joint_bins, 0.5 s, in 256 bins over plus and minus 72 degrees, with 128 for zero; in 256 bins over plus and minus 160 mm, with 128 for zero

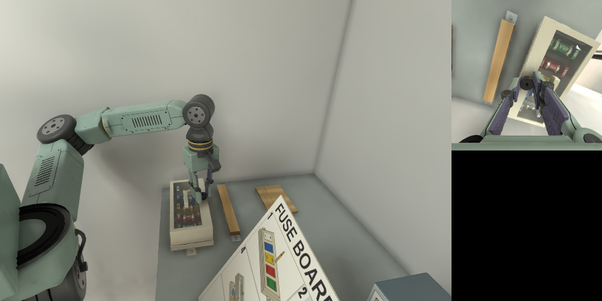R joints -80 105 69 118 67 101 51, 598 119 91, 0 0 -100, -100 6 0, 24. Torso joints 581. Base. Camera 317 -375 524, 52 72 -46, 81 -58 2

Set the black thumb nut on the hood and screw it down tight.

128 129 129 128 128 127 231 0 128 128 128 128
